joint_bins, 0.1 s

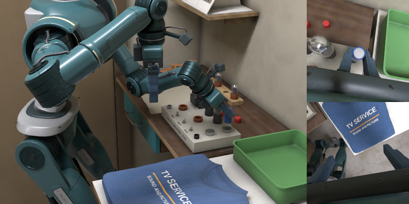R joints 103 76 -73 121 -70 113 -140, 330 -330 1119, 0 1 -100, 16 -99 -1, 110. L joints 36 -18 -42 80 -28 -102 61, 541 -22 915, 60 31 -74, 44 -90 -1, 23. Torso joints 400. Base. Camera 457 -1409 1567, -10 91 -41, 99 11 -1

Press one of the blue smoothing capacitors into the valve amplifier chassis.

128 128 128 128 128 128 128 255 126 129 127 127 128 130 129 0 128 128 128 128
